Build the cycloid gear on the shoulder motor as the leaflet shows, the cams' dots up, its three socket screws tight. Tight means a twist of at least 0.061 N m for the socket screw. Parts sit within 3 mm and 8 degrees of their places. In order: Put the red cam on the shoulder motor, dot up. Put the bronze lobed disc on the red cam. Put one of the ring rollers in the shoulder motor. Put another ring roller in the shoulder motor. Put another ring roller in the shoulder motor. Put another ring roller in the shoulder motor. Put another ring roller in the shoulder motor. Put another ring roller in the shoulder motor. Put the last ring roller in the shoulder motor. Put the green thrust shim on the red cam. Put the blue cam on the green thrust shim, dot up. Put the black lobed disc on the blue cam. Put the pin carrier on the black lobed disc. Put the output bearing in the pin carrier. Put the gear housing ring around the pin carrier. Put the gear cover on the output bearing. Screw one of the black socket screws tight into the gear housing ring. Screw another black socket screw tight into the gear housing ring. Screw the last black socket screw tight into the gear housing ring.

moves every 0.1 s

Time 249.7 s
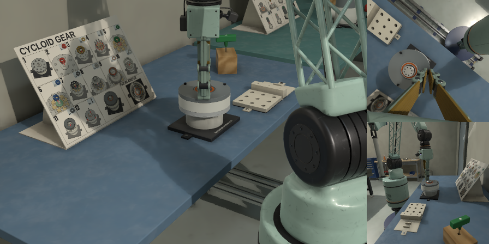C526 R515626565500600500486500401007e544450497

R500500500500538500500
R500500500500539500500
R500500500500539500500
R500500500500538500500
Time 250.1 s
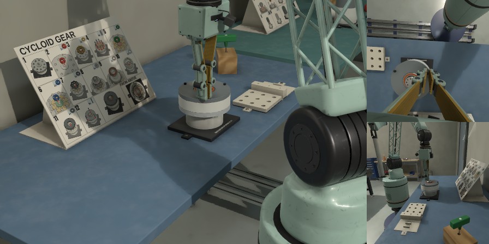C526 R514626565500600500433500426007e544450497

R500500500500525500500
R500500500500510500500
hold
hold
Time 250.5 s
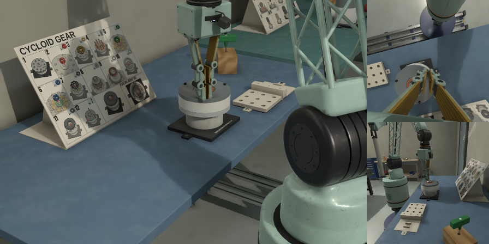C526 R514626565500600500417500444007e544450497

R500500500500500500510
R500500500500500500507
hold
hold
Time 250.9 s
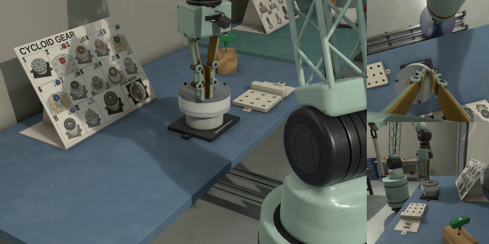C526 R514626565500600500417500444014e544450497

R500501500500499500500
R500501500500487500500
R500501500500471500500
R500501500500462500500
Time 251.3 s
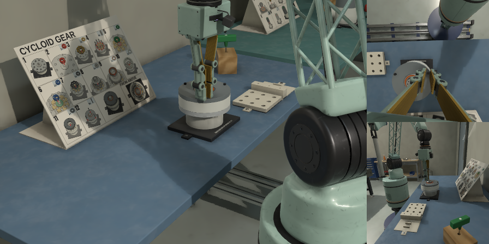C526 R515626565500600500437500423014e544450497

R500501500500460500500
R500501500500460500500
R500501500500461500500
R499501500500461500500
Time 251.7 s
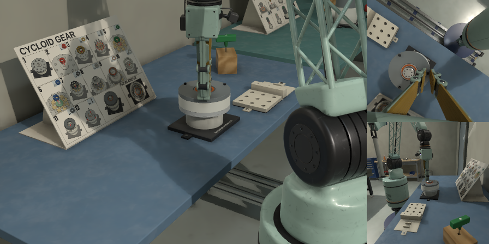C526 R515626565500600500493500400014e545450497

R499501500500461500500
R500501500499461500500
R500501500500461500500
R500501500500461500500
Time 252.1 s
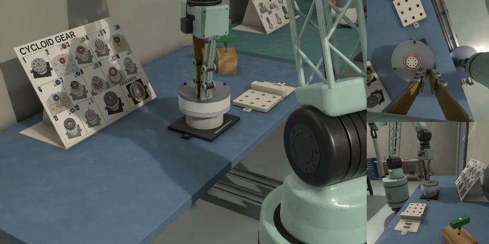C526 R514626565500600500551500414014e545450497

R500501500500461500500
R500501501500461500500
R500501500500461500500
R500501500500461500500
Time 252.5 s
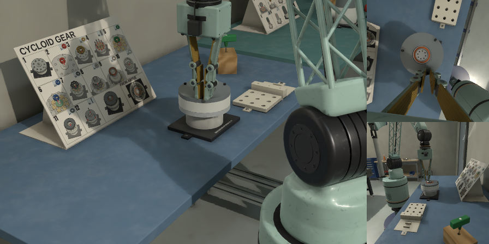C526 R514626565500600500591500458014e544450497

R500501500500461500500
R500500500500460500500
R500500501500461500500
R500501501500461500500
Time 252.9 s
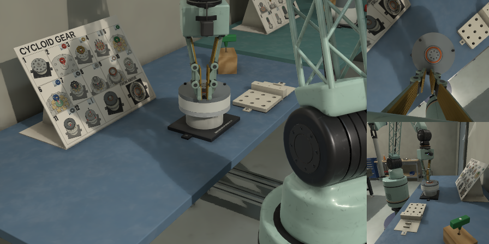C526 R514626565500600500598500517014e545450497

R500500500500461500500
R500500500500461500500
R500501500500461500500
R500500500500461500500
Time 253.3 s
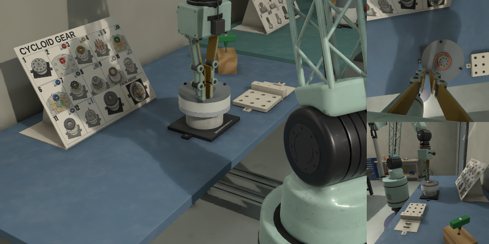C526 R515626565500600500571500571014e545450497

R500500500500461500500
R500500500500461500500
R500500500500461500500
R500500500500462500500
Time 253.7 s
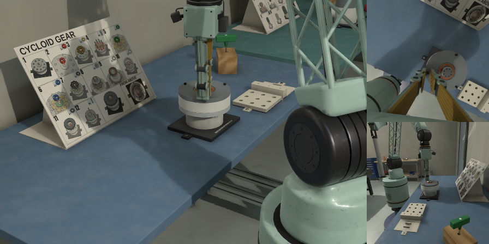C526 R514626565500600500518500598014e545450497

R500500500500461500500
R500500500500461500500
R500500500500461500500
R500500500500461500500
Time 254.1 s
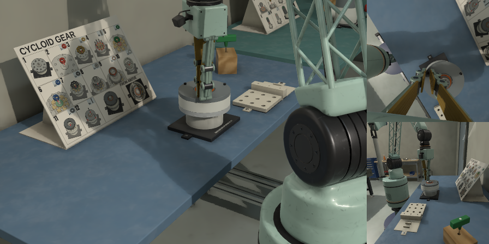C526 R514626565500600500459500591014e544450497

R500500500500461500500
R500500500500461500500
R500500500500461500500
R500500500500461500500
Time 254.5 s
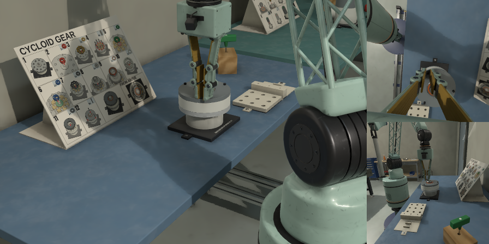C526 R514626565500600500414500552014e544450497

R500500500500461500500
R500500500500461500500
R500500500500461500500
R500500500500461500486
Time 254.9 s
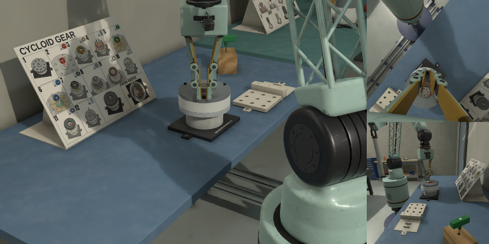C526 R514626565500600500400500494014e544450497

R500500500500472500500
R500500500500488500500
hold
hold
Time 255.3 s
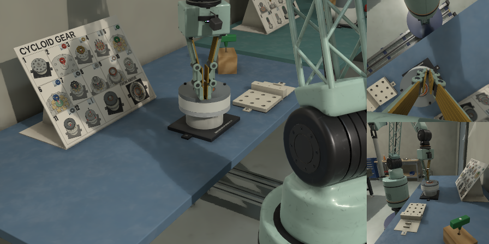C526 R514626565500600500403500475007e544450497

R500500500500511500500
R500500500500527500500
R500500500500537500500
R500500500500539500500
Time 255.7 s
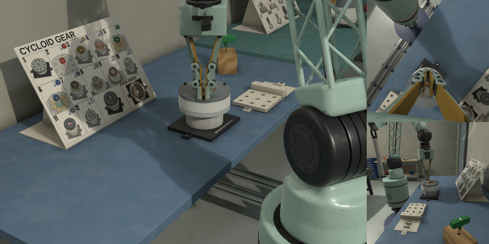C526 R514626565500600500402500518007e544450497

R500500500500539500500
R500500500500539500500
R500500500500539500500
R500500500500539500500
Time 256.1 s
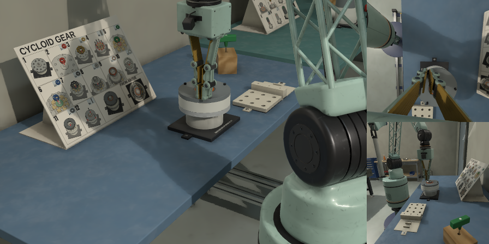C526 R514626565500600500429500571007e544450497

R500500500500539500500
R500500500500539500500
R500500500500539500500
R500500500500539500500
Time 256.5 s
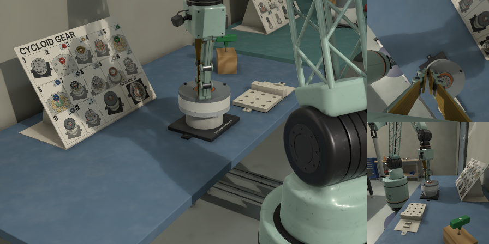C526 R514626565500600500482500598007e544450497

R500500500500539500500
R500500500500539500500
R500500500500538500500
R500500500500538500500
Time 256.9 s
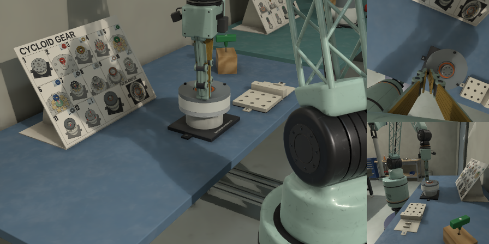C526 R514626565500600500541500591007e544450497

R500500500500539500500
R500500500500539500500
R500500500500539500500
R500500500500539500500
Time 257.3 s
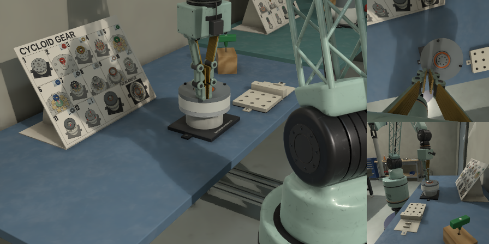C526 R514626565500600500586500552007e544450497

R500500500500539500500
R500500500500539500500
R500500500500539500500
R500500500500539500500
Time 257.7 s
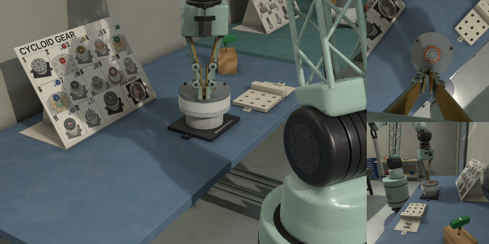C526 R514626565500600500600500494007e544450497

R500500500500539500500
R500500500500539500500
R500500500500539500500
R500500500500539500500
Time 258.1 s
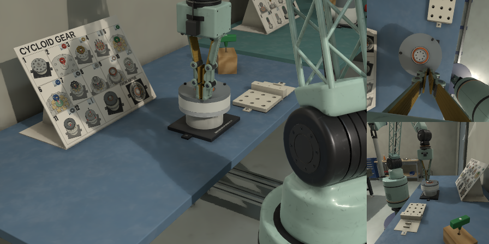C526 R514626565500600500578500438007e544450497

R500500500500539500500
R500500500500539500500
R500500500500539500500
R500500500500539500500
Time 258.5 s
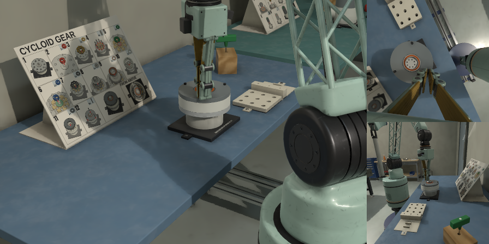C526 R514626565500600500529500404007e544450498

R500500500500539500500
R500500500500539500500
R500500500500539500500
R500500500500539500500
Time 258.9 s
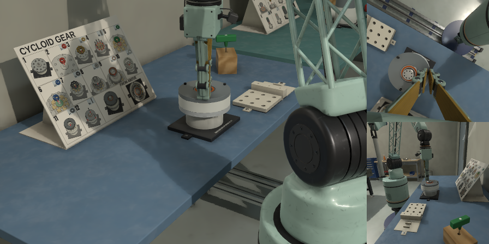C526 R514627565500600500470500405007e544450498

R500500500500539500500
R500500500500539500500
R500500500500539500500
R500500500500532500500
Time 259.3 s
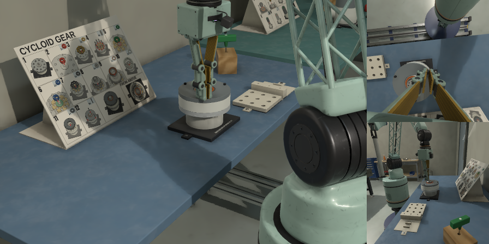C526 R514627565500600500422500438007e544450497

R500500500500516500500
hold
hold
R500500500500500500510
R500500500500500500507
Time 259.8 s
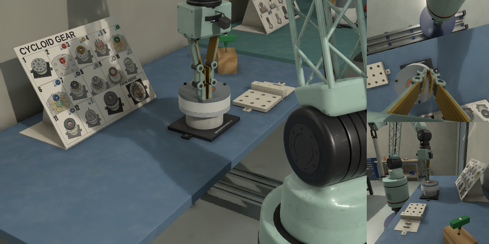C526 R514627565500600500417500444007e544450497

hold
hold
R500500500500498500500
R500501500500485500500
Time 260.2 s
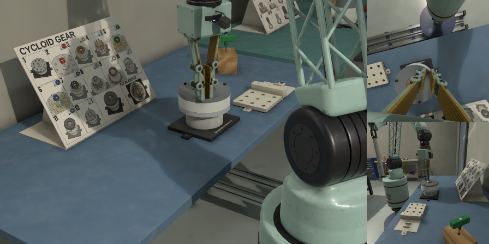C526 R514626565500600500418500443014e545450497

R500501500500469500500
R500501501500461500500
R500501500500460500500
R500501500500461500500
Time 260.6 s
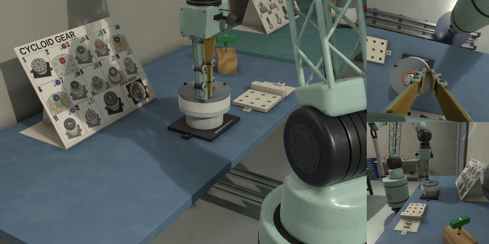C526 R515626565500600500458500409014e544450497

R500501500500461500500
R500501500500461500500
R500501500500461500500
R500501500500461500500
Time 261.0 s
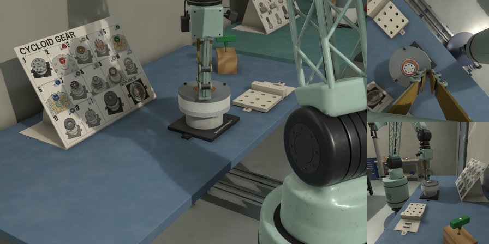C526 R515626565500600500517500401014e545450497

R499501500500461500500
R499501499500461500500
R500501500500461500500
R501501501500461500500
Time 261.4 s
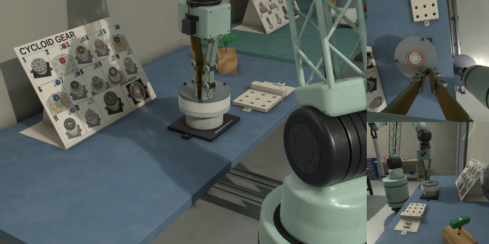C526 R514626564500600500570500429014e544450497

R500501501500461500500
R500501500500461500500
R500501500499461500500
R500500500500461500500
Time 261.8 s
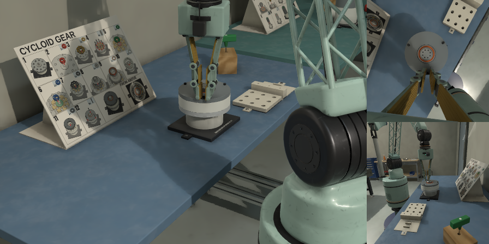C526 R515626564500600500598500481014e544450497

R500500501500461500500
R500501500500461500500
R500501501500461500500
R500500500500460500500
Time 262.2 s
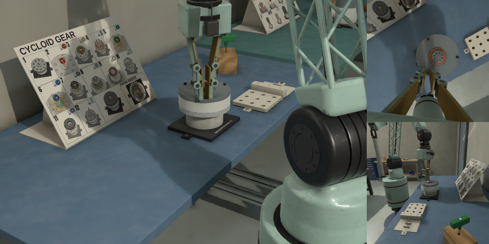C526 R515626565500600500592500540014e545450497

R500500500500461500500
R500500500500461500500
R500500500500461500500
R500500500500461500500
